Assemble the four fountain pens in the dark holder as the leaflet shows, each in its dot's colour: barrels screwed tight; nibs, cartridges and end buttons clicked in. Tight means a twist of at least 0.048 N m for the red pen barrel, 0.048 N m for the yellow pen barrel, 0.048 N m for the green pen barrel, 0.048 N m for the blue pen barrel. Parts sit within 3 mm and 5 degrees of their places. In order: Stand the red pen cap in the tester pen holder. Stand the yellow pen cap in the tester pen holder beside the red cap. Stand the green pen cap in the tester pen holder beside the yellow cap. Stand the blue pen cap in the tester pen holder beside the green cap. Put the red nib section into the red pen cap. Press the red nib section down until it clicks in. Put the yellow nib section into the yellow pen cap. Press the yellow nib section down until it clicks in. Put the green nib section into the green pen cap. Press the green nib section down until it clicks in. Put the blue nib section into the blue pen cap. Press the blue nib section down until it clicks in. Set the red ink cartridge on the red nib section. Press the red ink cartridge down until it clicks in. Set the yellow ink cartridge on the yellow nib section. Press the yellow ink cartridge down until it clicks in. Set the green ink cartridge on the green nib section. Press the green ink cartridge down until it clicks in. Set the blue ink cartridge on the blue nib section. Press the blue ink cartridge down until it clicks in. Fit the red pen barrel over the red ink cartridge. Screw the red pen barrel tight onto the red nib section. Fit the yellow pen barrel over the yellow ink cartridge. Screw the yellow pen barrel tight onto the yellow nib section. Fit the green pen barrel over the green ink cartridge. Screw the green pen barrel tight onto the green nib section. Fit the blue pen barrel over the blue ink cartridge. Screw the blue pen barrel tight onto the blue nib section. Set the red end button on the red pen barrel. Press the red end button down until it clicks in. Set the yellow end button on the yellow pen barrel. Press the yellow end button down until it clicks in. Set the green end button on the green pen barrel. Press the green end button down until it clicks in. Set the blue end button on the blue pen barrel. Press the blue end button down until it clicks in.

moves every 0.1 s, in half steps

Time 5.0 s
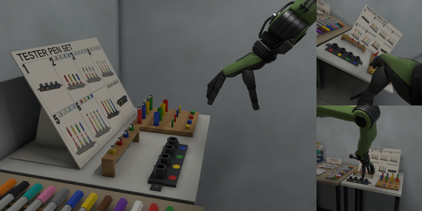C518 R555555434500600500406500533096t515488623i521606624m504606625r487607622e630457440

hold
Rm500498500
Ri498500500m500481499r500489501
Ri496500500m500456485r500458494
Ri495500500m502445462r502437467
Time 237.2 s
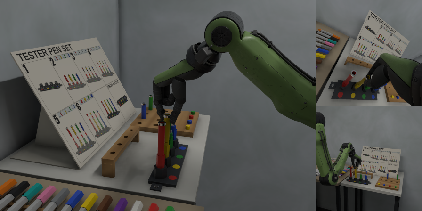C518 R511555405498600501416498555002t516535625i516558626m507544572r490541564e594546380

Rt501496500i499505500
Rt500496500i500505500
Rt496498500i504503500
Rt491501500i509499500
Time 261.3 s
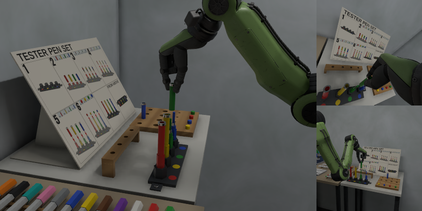C518 R514541417498600502432497574002t515534625i516558626m507545565r490542558e588541395

R499500499m500499502r500499502
hold
hold
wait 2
R497504500
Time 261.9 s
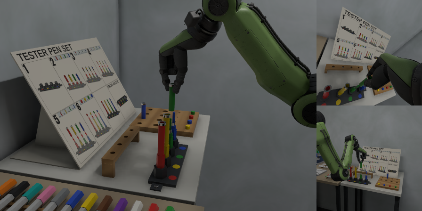C518 R513541417498600502432497574002t515534625i516558626m507544567r490541560e587541395

R497508500500498500500
R497514500
R499516499500498500500
R500516500500498500500
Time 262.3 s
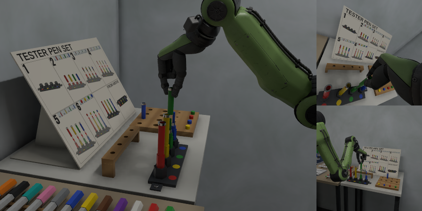C518 R513543417498600502431497573002t515534625i516558626m507544567r490541560e589541394

R500516500
R500516500500498500500
R500516500
R500520500500498500500
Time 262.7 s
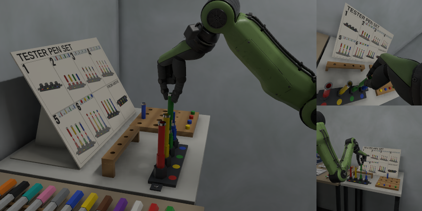C518 R513547417498600502431497572002t515534625i516558626m507544567r490541560e591542393

R501526499500498500500
R501528499500496500500
R499528499
R499522499
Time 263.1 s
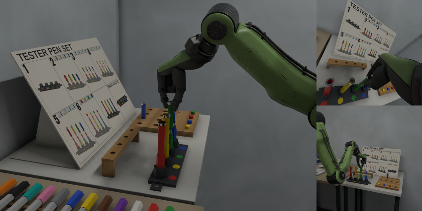C518 R513553417498600502429497570002t515534625i516558626m507544567r490541560e594543392

R500516500500498500500
R500512500
R500512500
R503506500
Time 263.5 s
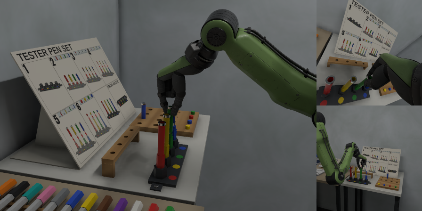C518 R513555417498600502428497570002t515534625i516558626m507544567r490541560e596543391

R507502499
hold
hold
R501502501t500508498i501492498
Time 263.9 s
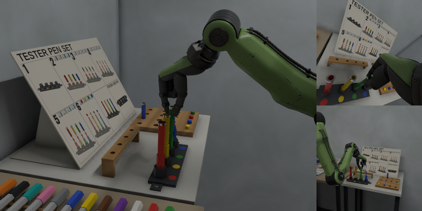C518 R514555417498600502429497570002t515534625i516558626m507544567r490541560e597543391

Ri501491498
Rt501507498i501493498m500500501
Rt501499499i501501499m500500502r500500502
Rt500495500i500505500m500500503r500500503
Rt497496500i503504500m500500503
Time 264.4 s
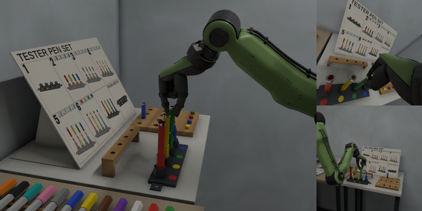C518 R514555417498600502429497570005t515532624i516560626m507544569r490541561e597543391

Rt492499500i507501500r500500502
Rt489503500i510497500m500500502r500500502
Rt490506500i509495500m500500502
Rt496507500i504494500r500500502
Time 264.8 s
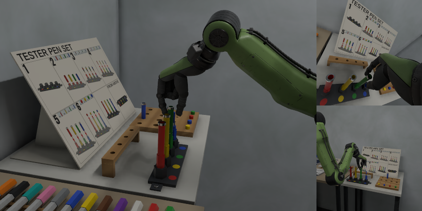C518 R514555417498600502429497570004t504533625i526560626m507544572r490541564e597543391

Rt503508500i499492499
Rt507509499i495491498m500500501
Rt508505500i495493498
hold
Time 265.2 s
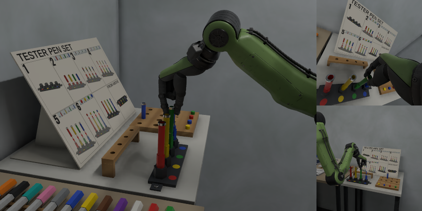C518 R514555417498600502429497570000t506539625i525555626m507543573r490541565e597543391

Rt507504499i497494498r500500501
Rt508505499i497494498m500501501
Rt508505498i496494497
Rt508506498i495494497
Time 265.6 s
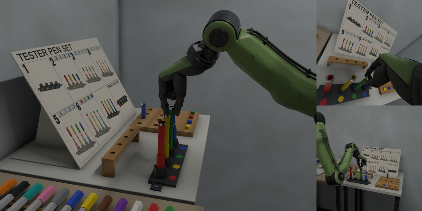C518 R514555417498600502429497570000t509536625i522556627m507544574r490541566e597543391

Rt509507498
Ri497493498
Rt507509497
Rt503500500i498500500
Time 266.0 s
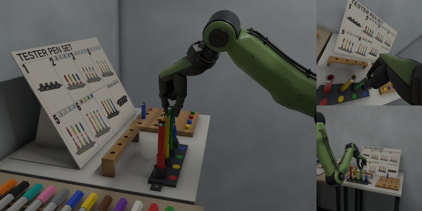C518 R514555417498600502429497570002t515535625i517559627m507544574r490541566e597543391

Rt502497499i499502499
Rt501495499i499504499
Rt499496500i500503500
Rt494498500i505501500
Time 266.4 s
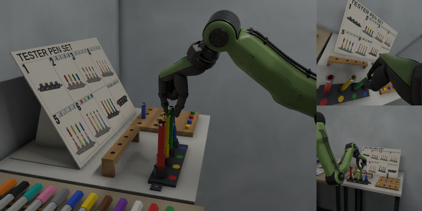C518 R514555417498600502429497570008t516530625i515562626m507544575r490541566e597543391

Rt489502500i510498500
Rt488506500i511495500
Rt493507500i507494500
Rt500508500i501493499
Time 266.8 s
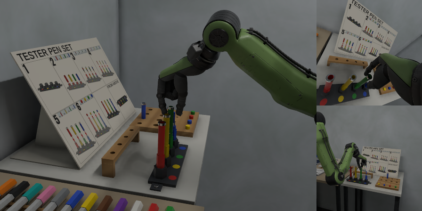C518 R514555417498600502429497570002t503534625i527558626m507544574r490541566e597543391

Rt505509499i496491498
Rt507509499i495491498
Rt507505500i496494499
Rt508504499
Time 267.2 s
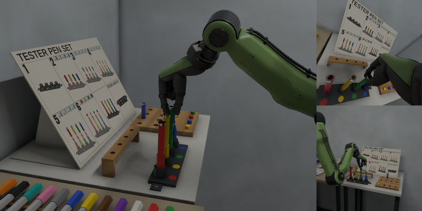C518 R514555417498600502429497570000t506539625i525555627m507544574r490541566e597543391

R500500500i497494497
Rt508505498i496494497
Rt508506498i496494497
Ri495494497
